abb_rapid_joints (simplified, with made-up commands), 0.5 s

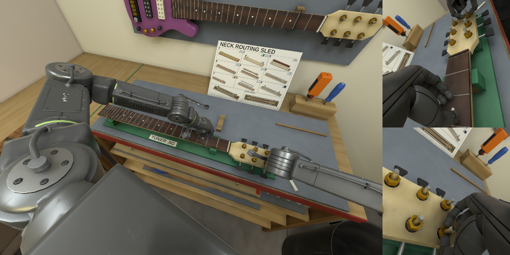R joints 78 29 -110 109 33 -76 105, 489 -65 62, 0 0 -100, 99 -13 0, 5, tips 10 26 91, 16 50 93, 6 37 53, -9 36 47, -18 35 43. L joints 78 66 -107 118 56 -33 24, 447 197 82, 0 0 -100, -73 68 0, 19, tips 13 -24 104, 18 -55 105, 3 -56 105, -11 -56 102, -23 -58 92. Torso joints 854. Base. Head 33 52. Camera 113 42 617, 51 34 -79, 55 -84 0
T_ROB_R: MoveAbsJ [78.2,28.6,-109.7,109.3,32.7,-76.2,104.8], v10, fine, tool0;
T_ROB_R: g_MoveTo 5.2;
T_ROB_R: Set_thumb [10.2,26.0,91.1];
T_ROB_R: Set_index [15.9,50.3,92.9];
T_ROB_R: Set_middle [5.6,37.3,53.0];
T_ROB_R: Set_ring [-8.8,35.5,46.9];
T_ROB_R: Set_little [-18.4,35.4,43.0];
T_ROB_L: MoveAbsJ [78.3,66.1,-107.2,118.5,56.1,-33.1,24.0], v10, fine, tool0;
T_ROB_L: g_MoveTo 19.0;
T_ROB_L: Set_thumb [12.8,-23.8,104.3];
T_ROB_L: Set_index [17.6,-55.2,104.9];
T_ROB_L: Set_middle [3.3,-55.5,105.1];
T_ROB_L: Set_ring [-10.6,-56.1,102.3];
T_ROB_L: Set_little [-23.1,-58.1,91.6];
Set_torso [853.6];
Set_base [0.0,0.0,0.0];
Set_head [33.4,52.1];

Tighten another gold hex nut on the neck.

T_ROB_R: MoveAbsJ [79.8,25.8,-111.6,107.7,35.8,-79.7,111.8], v30, fine, tool0;
T_ROB_R: g_MoveTo 0.0;
T_ROB_R: Set_thumb [19.3,51.0,73.1];
T_ROB_R: Set_index [21.0,25.4,71.8];
T_ROB_R: Set_middle [5.7,37.3,52.9];
T_ROB_R: Set_ring [-8.9,35.6,46.6];
T_ROB_R: Set_little [-18.1,35.5,43.1];
T_ROB_L: MoveAbsJ [77.3,65.9,-107.4,117.7,55.0,-31.9,24.4], v10, fine, tool0;
T_ROB_L: g_MoveTo 23.4;
T_ROB_L: Set_thumb [13.8,-19.7,105.4];
T_ROB_L: Set_index [17.6,-55.3,104.9];
T_ROB_L: Set_middle [4.3,-56.4,106.1];
T_ROB_L: Set_ring [-10.7,-56.0,102.3];
T_ROB_L: Set_little [-23.0,-58.0,91.6];
Set_torso [852.5];
